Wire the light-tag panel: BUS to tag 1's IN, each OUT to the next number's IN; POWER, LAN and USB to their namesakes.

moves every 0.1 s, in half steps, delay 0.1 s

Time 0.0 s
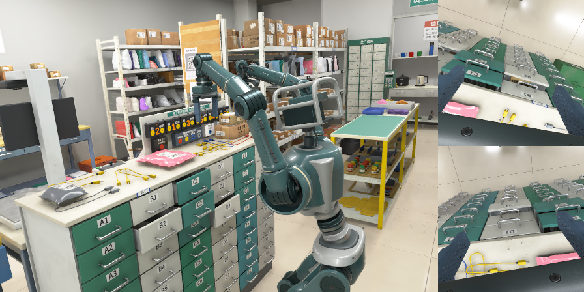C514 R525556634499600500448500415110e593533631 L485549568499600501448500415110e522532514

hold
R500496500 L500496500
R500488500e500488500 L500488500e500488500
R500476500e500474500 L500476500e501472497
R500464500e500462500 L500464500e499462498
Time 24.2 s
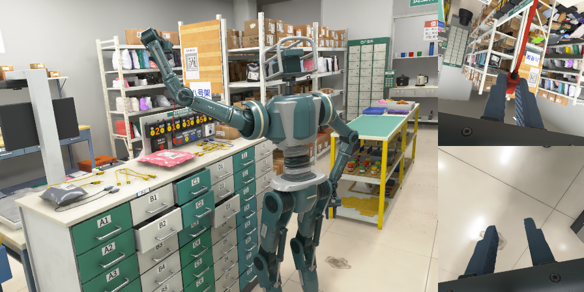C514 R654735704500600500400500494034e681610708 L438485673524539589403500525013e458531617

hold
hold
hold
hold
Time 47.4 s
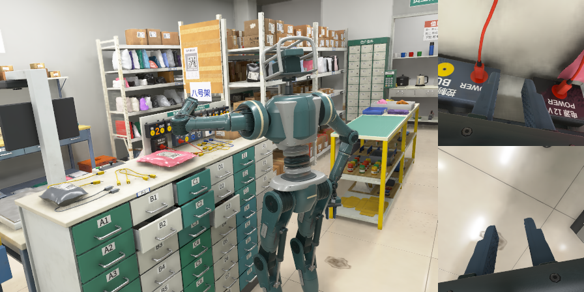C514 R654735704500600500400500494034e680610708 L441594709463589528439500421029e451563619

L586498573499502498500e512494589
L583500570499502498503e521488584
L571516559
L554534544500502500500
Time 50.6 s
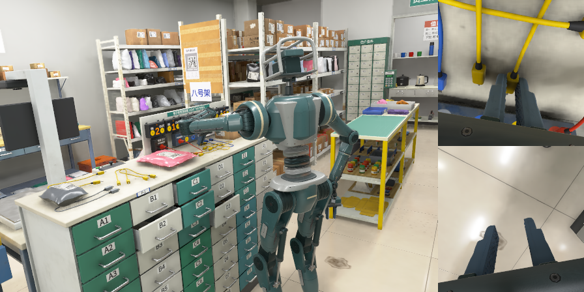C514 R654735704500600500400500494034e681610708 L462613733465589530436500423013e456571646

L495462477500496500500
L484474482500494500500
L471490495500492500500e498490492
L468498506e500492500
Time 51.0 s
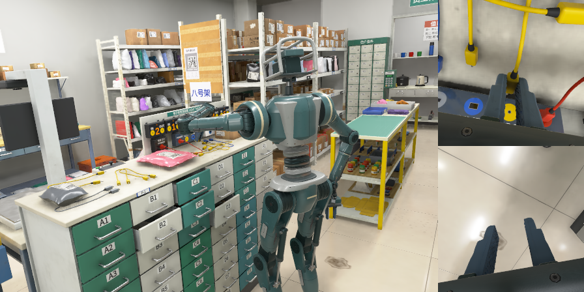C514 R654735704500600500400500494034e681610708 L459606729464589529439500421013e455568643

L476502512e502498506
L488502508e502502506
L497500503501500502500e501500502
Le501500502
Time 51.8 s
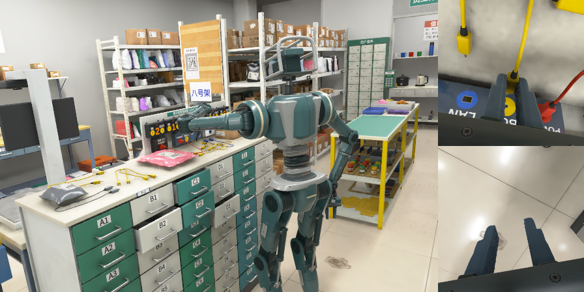C514 R654735704500600500400500494034e680610708 L455606731463588528440500420013e455567643

L482494508
L480494511
L482496510
L486498509
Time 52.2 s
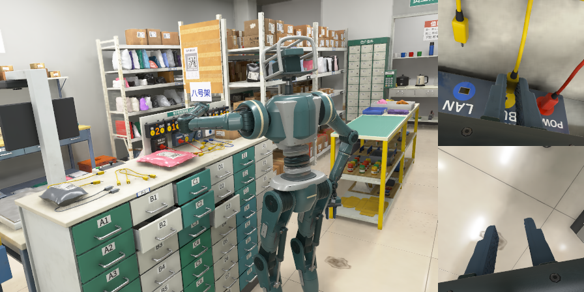C514 R654735704500600500400500494034e680610708 L451605733463588528440500420013e455567644

L486500509
L487500511
L487500511
L483500514
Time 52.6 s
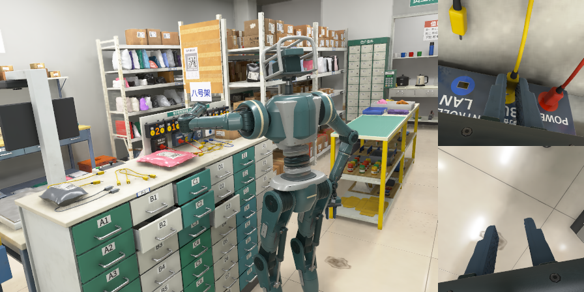C514 R654735704500600500400500494034e680610708 L448605734463589528440500420013e456567645

L476502518503498503500
L473502519504498505500
L469502522506500506500
L469502522507500508500
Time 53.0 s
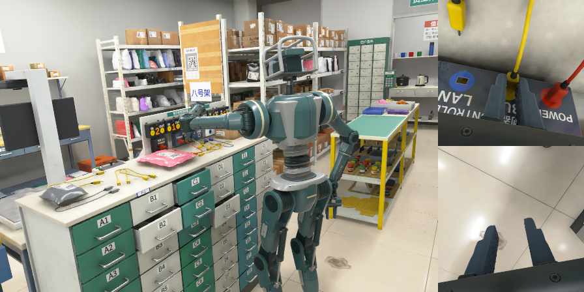C514 R655735704500600500400500494034e680610708 L446605736463589527440500420013e457567647

hold
L473502519
L483502512505500503500
L493502504503500501500
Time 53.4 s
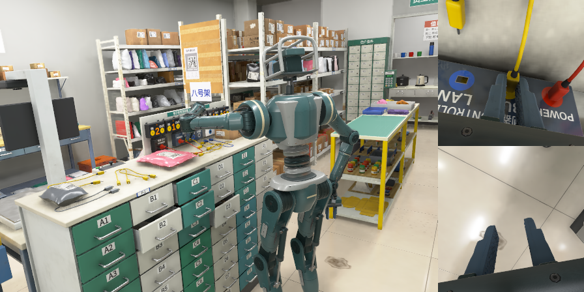C514 R655735704500600500400500494034e680610708 L446605736462588528440499420013e457567648

L495502504502500499500
hold
hold
L498500501
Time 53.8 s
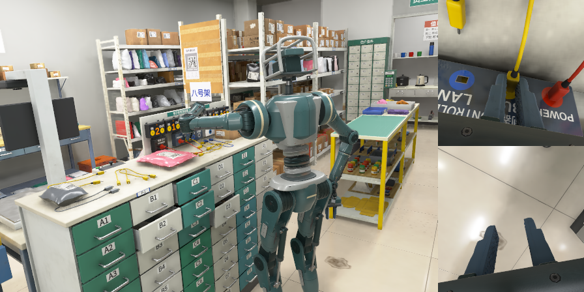C514 R654735704500600500400500494034e680610708 L446605736462588528440500420013e456567647

L502500499
L500500500
L497500503500500500513
hold
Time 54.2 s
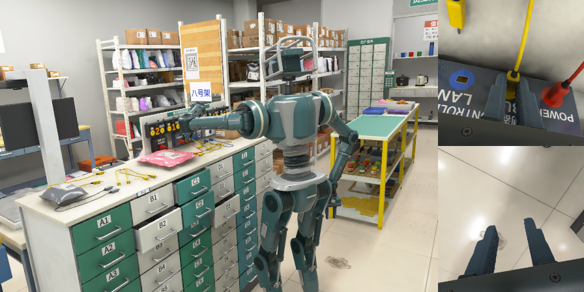C514 R654735704500600500400500494034e680610708 L446605736462588528440500420013e456567647

L500500500
hold
hold
hold
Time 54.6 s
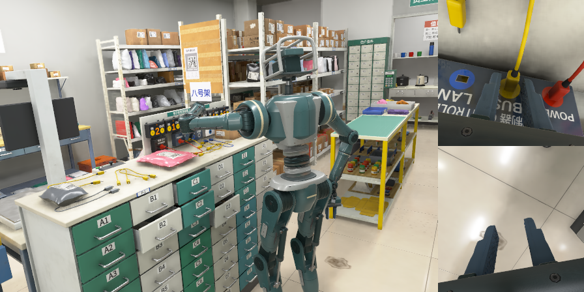C514 R654735704500600500400500494034e680610708 L445605736462588528440500420026e456567647

hold
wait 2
L507488496e498486501
L514476491
L526466490
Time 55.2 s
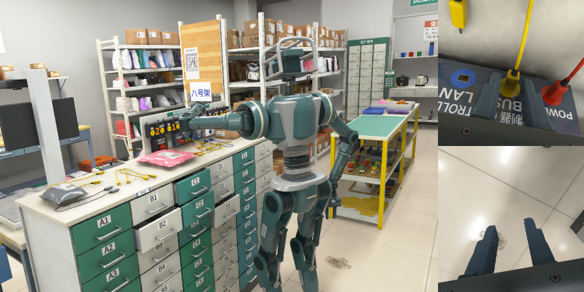C514 R654736704500600500400500494034e681610708 L446603736462588528440500420026e456566647

L542462493500502500504
L565470506500508500500
L581486518497512499503
L577506524497512499500
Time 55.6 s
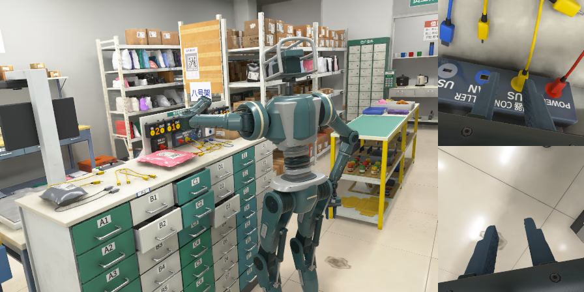C514 R654735704500600500400500494034e681610708 L458596736463588530437500422032e457563648

L560522523499510498500
L536528514
L516526505500502500500
L504516501
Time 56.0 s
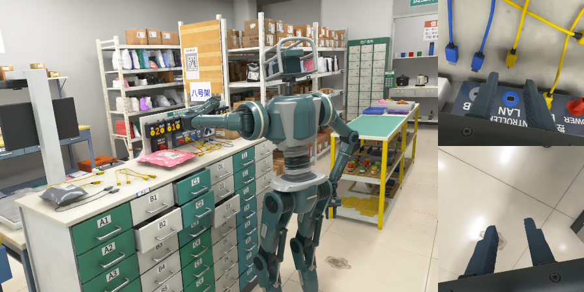C514 R654735704500600500400500494034e681610708 L469601740466589531433500426032e460565654

L500506500
hold
hold
L494514506496500495496
L489530512493500490491e505502509
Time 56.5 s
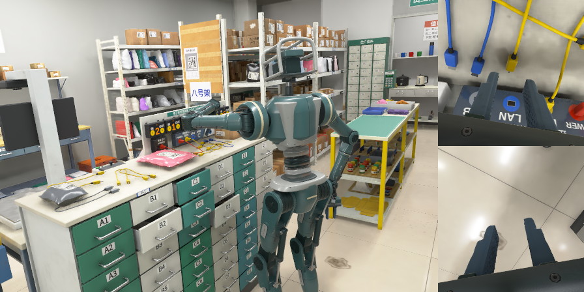C514 R654735704500600500400500494034e681610708 L469602740466589531433500426032e460566654

L489544512490500489500
L490548509490498489500
L496540506493498492500
L499526503497500497500
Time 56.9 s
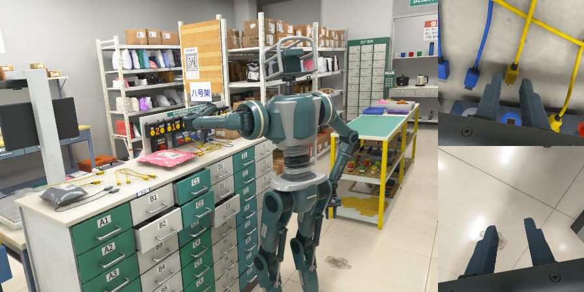C514 R654735704500600500400500494034e680610708 L467611742473593525433500426023e461568657

L500512500
hold
hold
L500500500500500500477
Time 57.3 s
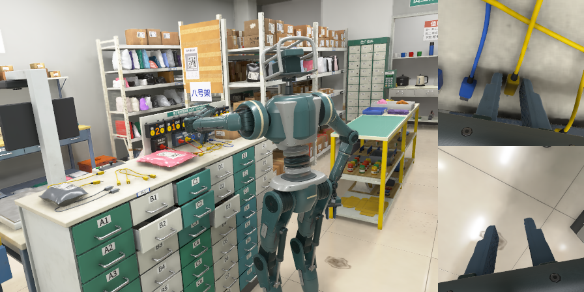C514 R654735704500600500400500494034e680610708 L467615742474594523433500426023e462570657

hold
hold
hold
hold
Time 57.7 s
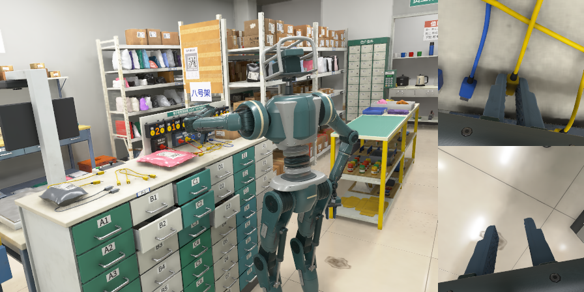C514 R654735704500600500400500494034e680610708 L467615742474594523433500426013e462570657

hold
L500484500
L499462498
L495438491501500502500
L486426477503498503500
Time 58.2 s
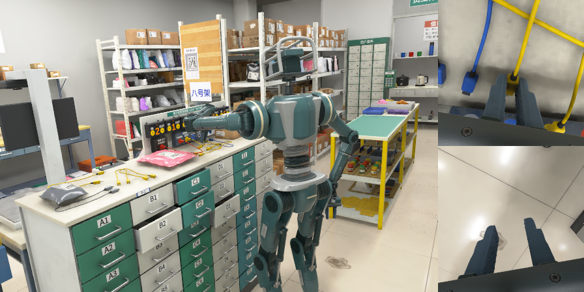C514 R654735704500600500400500494034e680610708 L467611742474594523433500426013e461568657

L470430447503496503500
L452442417504494505500
L443452401506494506500e463482403
L444460396504494507500e469486397
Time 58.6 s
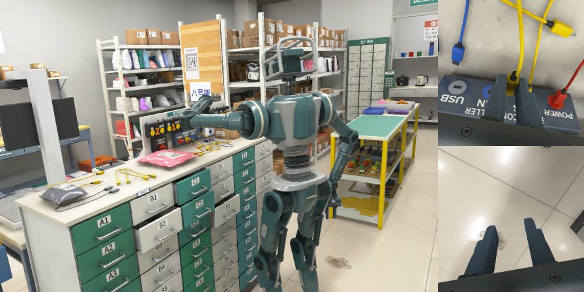C514 R654735704500600500400500494034e680610708 L461596731471592525435500424013e456563647

L444464396504494505500e478486392
L441464401504494505500e486492397
L433470423504494505500e495496418
L428480452
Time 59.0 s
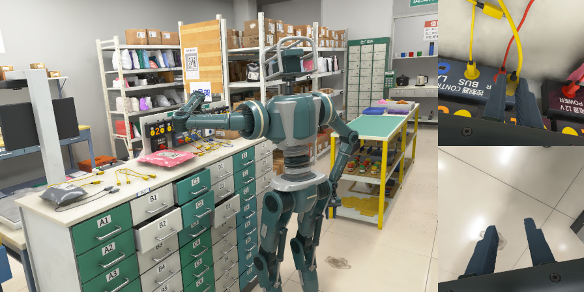C514 R654735704500600500400500494034e680610708 L448587708465589528439501421013e451561623

L441490485501498502500
L461498508
L480502511
L493502504
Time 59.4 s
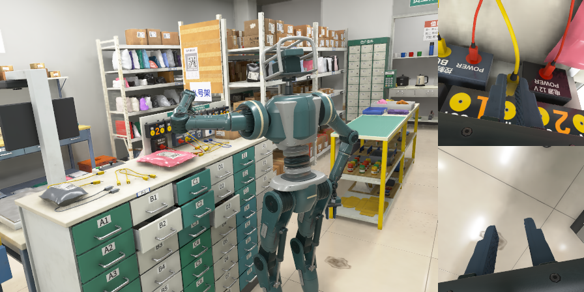C514 R654735704500600500400500494034e680610708 L435584703463589528440500420013e451560616

hold
hold
hold
L494496502
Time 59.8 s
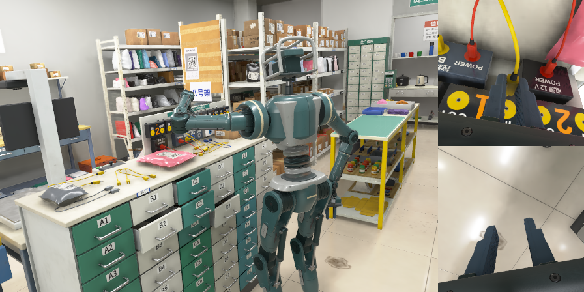C514 R654735704500600500400500494034e680610708 L434584703463589528440500420013e451560617

L487494504
L481492506
L480492509
L482496508
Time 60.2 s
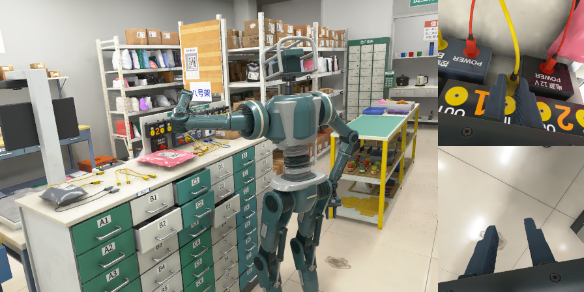C514 R654735704500600500400500494034e680610708 L432583704463589528440500420013e451560618

L486498509
L488500508
L487500511
L485500511
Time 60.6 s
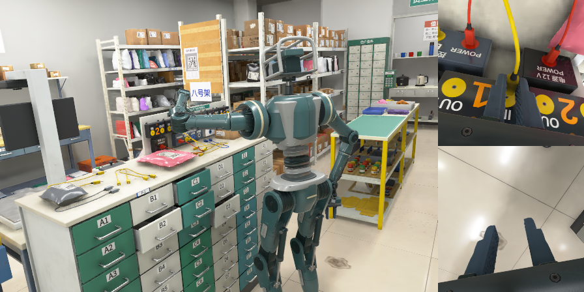C514 R654735704500600500400500494034e680610708 L428583706463589528440500420013e451560620

L483500514
L478502517503500503500
L474502519504500507500
L473502519504500507500
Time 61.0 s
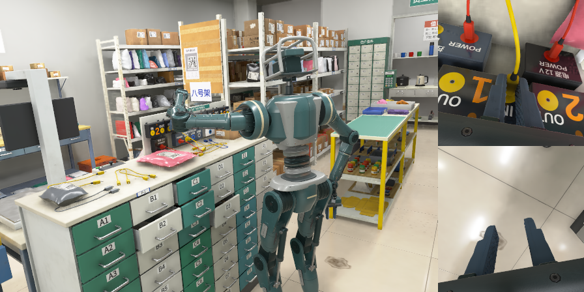C514 R654735704500600500400500494034e680610708 L426583708463589528440500420013e451560622

L471502522506500506500
hold
hold
L485502511506500504500
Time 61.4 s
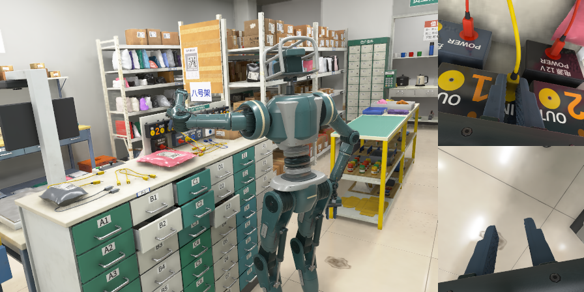C514 R655735704500600500400500494034e681610708 L425583708462588528440500420013e451560623

L495502504503500501500
L497502503
hold
hold
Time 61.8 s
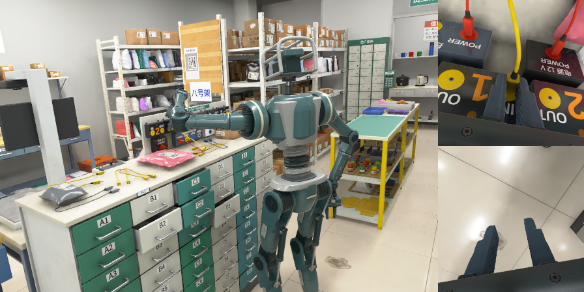C514 R654735704500600500400500494034e680610708 L425583709462588528440500420013e451560623

L501500502
L502500499
L501500502500500500500
L497500503500500500513
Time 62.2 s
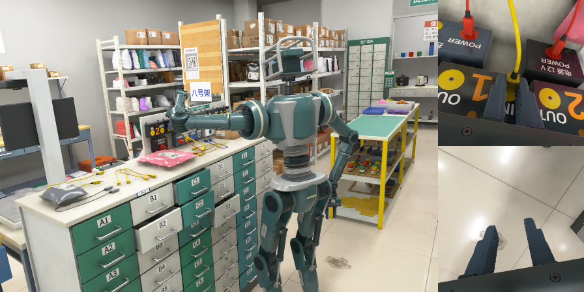C514 R654735704500600500400500494034e680610708 L425583708462588528440500420013e451560622

hold
L500500500
hold
hold
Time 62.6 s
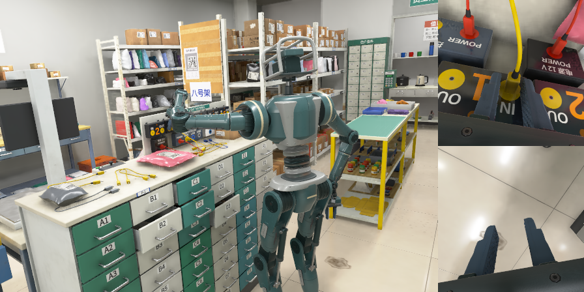C514 R654735704500600500400500494034e680610708 L425583709462588528440500420026e451560623

hold
hold
L507488496
L518474490500500500503
L534462487
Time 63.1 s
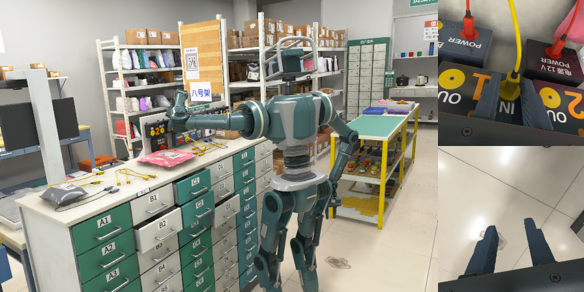C514 R654735704500600500400500494034e680610708 L425582708462588528440500420026e451560622

L551460488500498500517e501480497
L577470498
L600486510497496499525
L607498518497492499500
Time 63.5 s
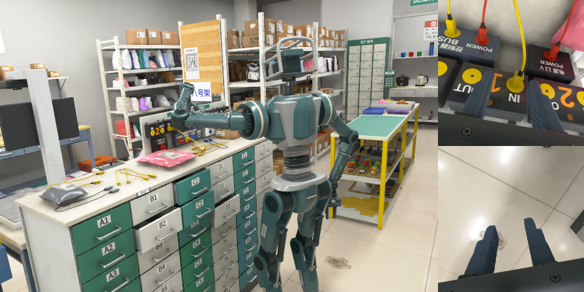C514 R654735704500600500400500494034e681610708 L437574706462588528441500419046e451557623

L609502520500492500525e507488548
L611504519500494500500e513462548
L607506518499494498519e517450547
L598504519499494498500e521446546
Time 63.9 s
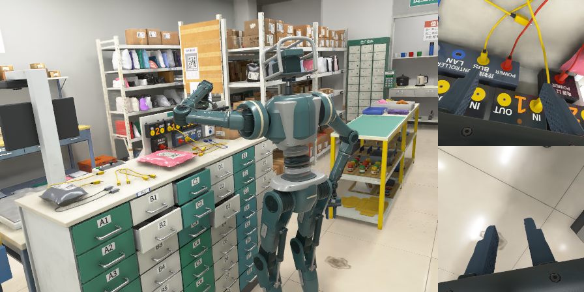C514 R654735704500600500400500494034e681610708 L461574711460588526445500416079e453552633

L583504515500496500500e524446541
L560504510500498500500e520460529
L538502507e513482521
L518502505e506496513
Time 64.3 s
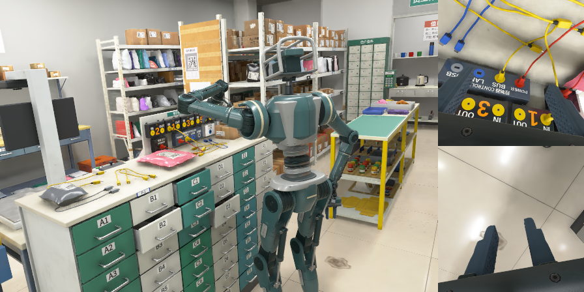C514 R654735704500600500400500494034e680610708 L480575714459588524448499415090e458541642

Le501500504
L500500500
hold
L500500500500498500500
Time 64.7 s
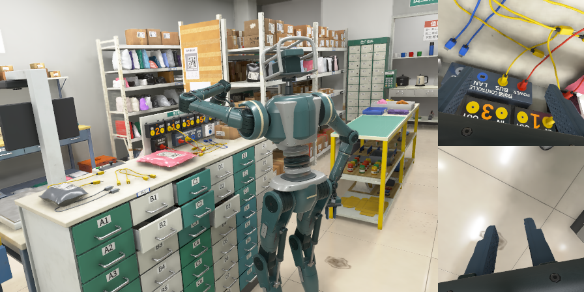C514 R654735704500600500400500494034e680610708 L482575715460588524448500415090e458541643

B501497498
B504492495
B507486492
B510481490
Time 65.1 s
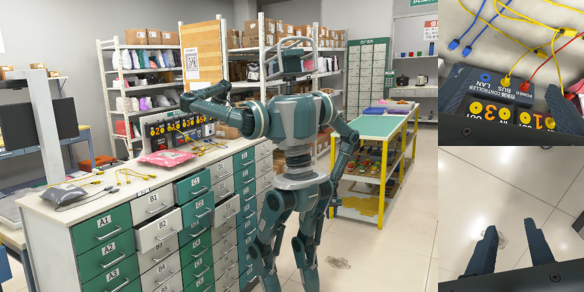C514 R656735705500600500400500495034e682610708 L484575718460588524448500415090e460541646

B513477487
B515473484
B516469482
B517466481
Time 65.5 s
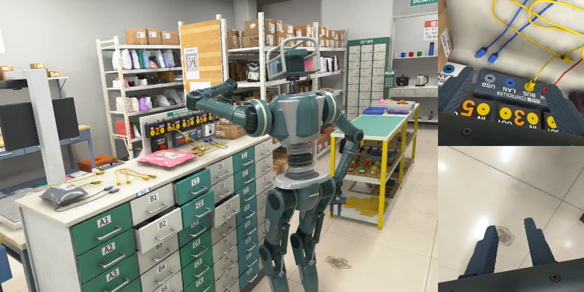C514 R666735712500600500400500499034e691610714 L495575733461588526444500417090e466541660

B518465480
B518465480
B518465480
B518466480
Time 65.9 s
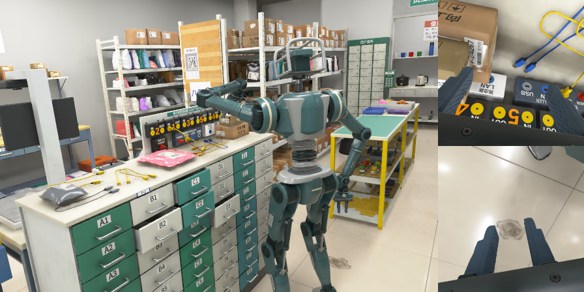C514 R680735722500600500400500505034e705610722 L511575753463588528439500421090e478541682

B517468481
B515471483
B513474485
B511479488
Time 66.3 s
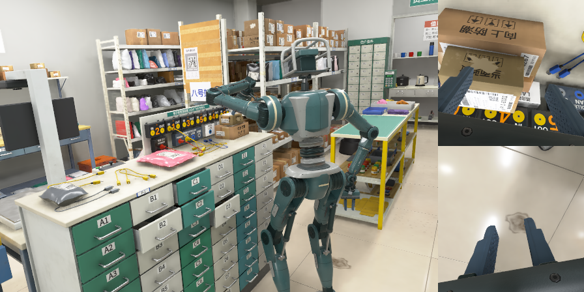C514 R694735729500600500401500511034e719610728 L526575770464588530435499424090e489541702

B509484491
B506489494
B503494497
hold
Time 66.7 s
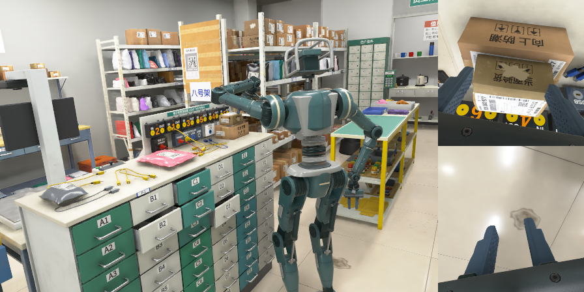C514 R700735733500600500401500514034e726610731 L534575777465588531433499426090e496541712

hold
L497500499
hold
hold
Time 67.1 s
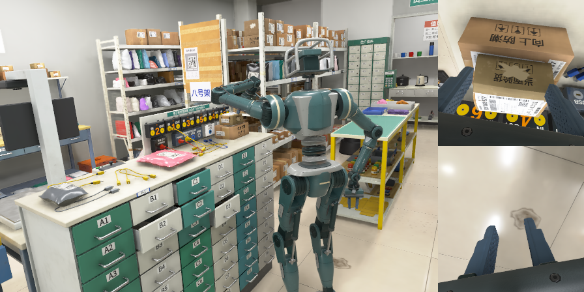C514 R700735733500600500401500514034e727610732 L533575777465588531433500426090e496541712

L500512500503496501500
L498524501503492503500
L496532501504486507500e507496508
L496534501507482510500e509486508
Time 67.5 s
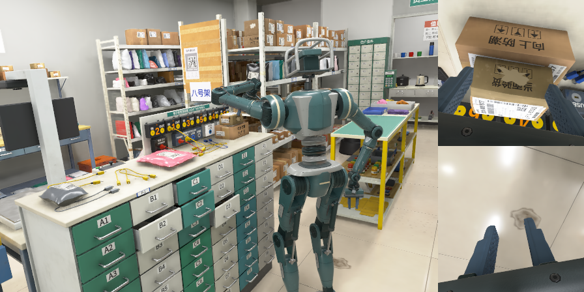C514 R700735733500600500401500514034e727610732 L533579777462587531436500423090e496542713

L498530501507486508500e507494508
L500524500503492503500e504502507
L498512501501496502500
L500502500
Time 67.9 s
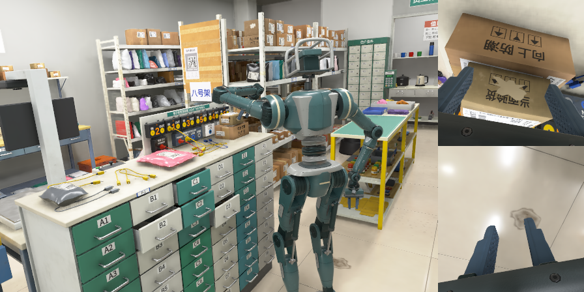C514 R700735733500600500401500514034e727610732 L533585778455584530444500417090e498540715

hold
hold
L488512508
L478524516
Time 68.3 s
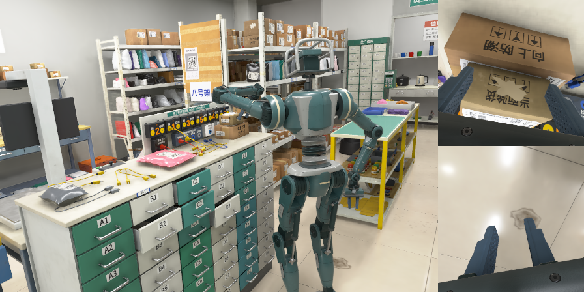C514 R700735733500600500401500514034e727610732 L533585778454584530444500417090e498540715

L476532516
L481532512501500497500
L489526506
L496520501
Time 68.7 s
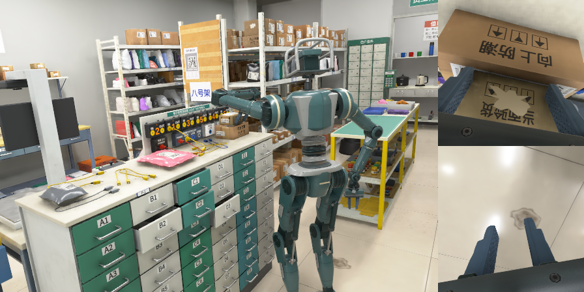C514 R700735733500600500401500514034e727610732 L528591781455584531444500417090e496544714

hold
L500504500
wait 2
L500506500
L500508500
L500508500498500501500
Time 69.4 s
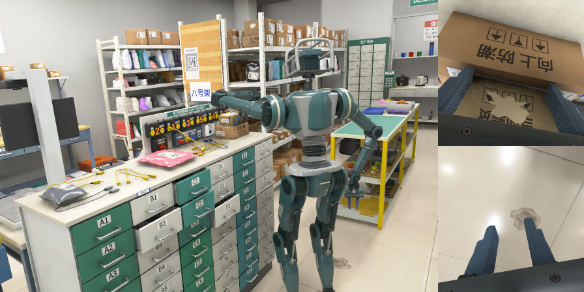C514 R700735733500600500401500514034e727610732 L528593781455584531444501417090e496546714

hold
hold
L510506493
L524506484
L534506476
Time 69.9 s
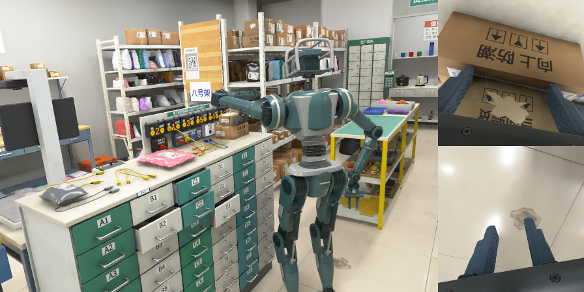C514 R700735733500600500401500514034e727610732 L528593780455584531444501417090e496546714

L536504474
L536504474
L536504474
L536504476e516488516
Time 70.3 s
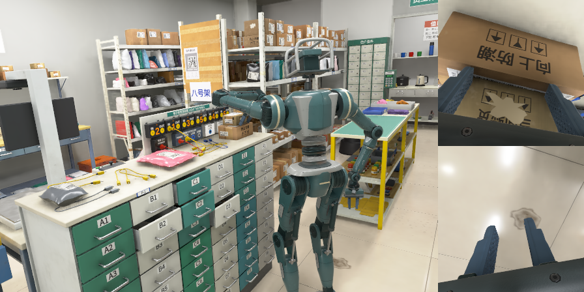C514 R700735733500600500401500514034e727610732 L536593775455584531444501417090e498545716

L536504476e517476513
L533504477e518472511
L527500479e518476509
L520484485e512478505
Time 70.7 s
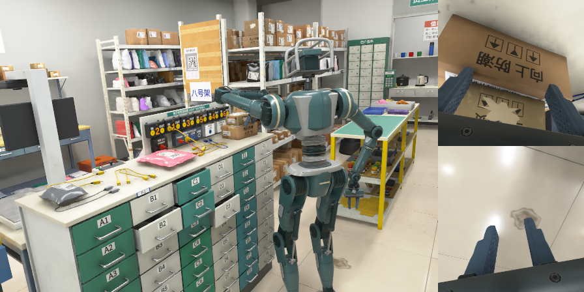C514 R700735733500600500401500514034e727610732 L543594770455584531444500417090e501541719

L514470491e511468496
L512466492e512460492
L510470493e510470493
L505482496
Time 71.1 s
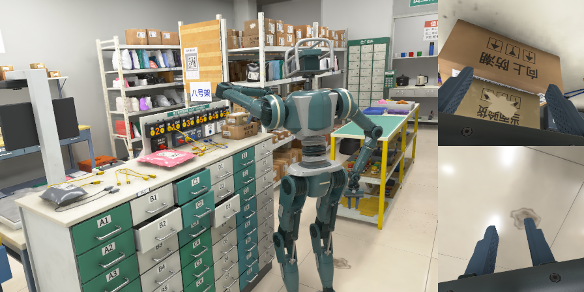C514 R700735733500600500401500514034e727610732 L547589768455584531444500417090e504534719

hold
hold
hold
L500480500
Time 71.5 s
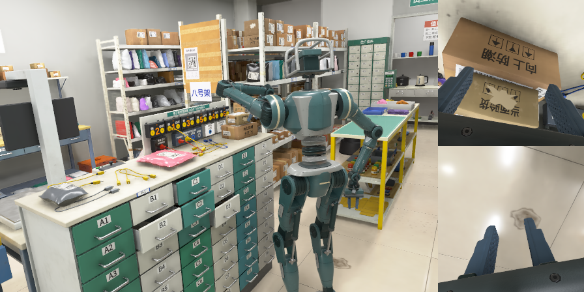C514 R700735733500600500401500514034e727610732 L548586767455584531444500417090e505532718

L500454500e507466483
L499426503499500498500e509448470
L492412507496500495500e509444462
L464430531489500487500e494470462
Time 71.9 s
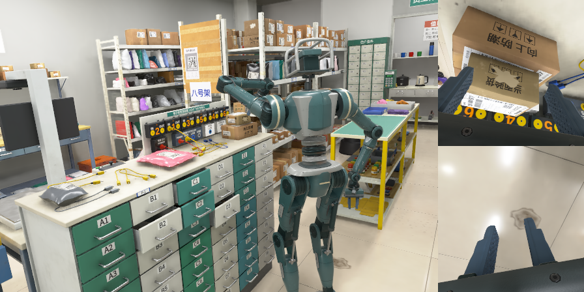C514 R700735733500600500401500514034e727610732 L547574768456585530444500417090e506526715

L434464557484502478500e478510478
L420496570477502467500e475536500
L416516571473502460500e480546515
L421522567473504462500e495542529
